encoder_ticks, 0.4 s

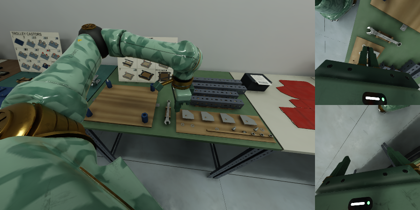R joints 41 121 -22 122 148 -99 47, 342 -457 207, 0 -1 -100, 0 100 -1, 110. L joints 119 49 -102 119 129 -101 56, 460 197 117, 2 -1 -100, 70 71 1, 6. Torso joints 219. Base. Head 42 46. Camera 179 54 448, 51 47 -72, 67 -74 0
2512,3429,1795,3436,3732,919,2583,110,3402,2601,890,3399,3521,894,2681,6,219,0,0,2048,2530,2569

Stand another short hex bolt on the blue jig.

2512,3430,1795,3436,3732,919,2584,110,3433,2825,871,3547,3533,838,2647,0,219,0,0,2048,2528,2569
